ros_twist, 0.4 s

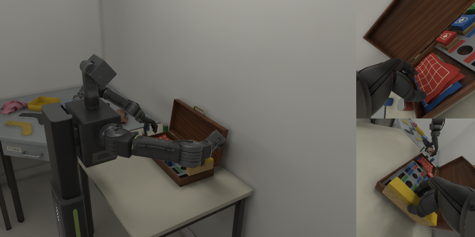R 510 -210 122, 0 0 -100, -1 100 0, 23, tips 13 23 104, 18 59 105, 3 59 105, -11 58 102, -23 57 92. L 470 230 109, 5 -1 -100, -100 5 -5, 45, tips 13 -11 105, 17 -68 105, 4 -70 105, -10 -69 102, -23 -70 92. Base. Camera -394 -1358 1048, 50 75 -42, 84 -55 2

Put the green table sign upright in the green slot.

right_twist: {linear: {x: -0.010, y: 0.035, z: -0.003}, angular: {x: 0.00, y: 0.00, z: 0.00}}
right_gripper: {position: 0.008}
right_thumb: {thumb_x: 0.000, thumb_y: 0.000, thumb_z: 0.000}
right_index: {index_x: 0.000, index_y: 0.000, index_z: 0.000}
right_middle: {middle_x: 0.000, middle_y: 0.000, middle_z: 0.000}
right_ring: {ring_x: 0.000, ring_y: 0.000, ring_z: 0.000}
right_little: {little_x: 0.000, little_y: 0.000, little_z: 0.000}
left_twist: {linear: {x: -0.056, y: 0.168, z: -0.008}, angular: {x: 0.01, y: 0.00, z: 0.02}}
left_gripper: {position: 0.044}
left_thumb: {thumb_x: 0.000, thumb_y: 0.008, thumb_z: 0.000}
left_index: {index_x: 0.000, index_y: 0.000, index_z: 0.000}
left_middle: {middle_x: 0.000, middle_y: 0.002, middle_z: 0.000}
left_ring: {ring_x: 0.000, ring_y: 0.000, ring_z: 0.000}
left_little: {little_x: 0.000, little_y: 0.003, little_z: 0.000}
cmd_vel: {linear: {x: 0.000, y: 0.000}, angular: {z: 0.000}}
